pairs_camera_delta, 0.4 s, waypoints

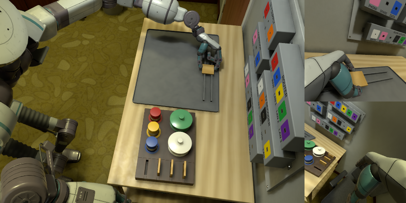R -131 277 702, 1 54 84, 99 10 -7, 119, tips 21 -14 152, 30 130 154, 6 130 155. L 288 -179 1343, -10 97 22, -99 -12 8, 34, tips 22 -20 153, 22 -94 154, 9 -54 83. Base. Camera 1060, -1 -54 -84

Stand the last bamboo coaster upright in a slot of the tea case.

R: position x=+0 y=+0 z=+0 | L: position x=-4 y=-21 z=-43 rotation rx=-0.5 ry=-0.1 rz=-0.1 grip=-15 thumb thumb_x=+1 thumb_y=-20 thumb_z=-4 index index_x=+3 index_y=+19 index_z=-4 middle middle_x=+0 middle_y=-1 middle_z=-3 | base forward=+0 left=+0 turn_left=+0.0
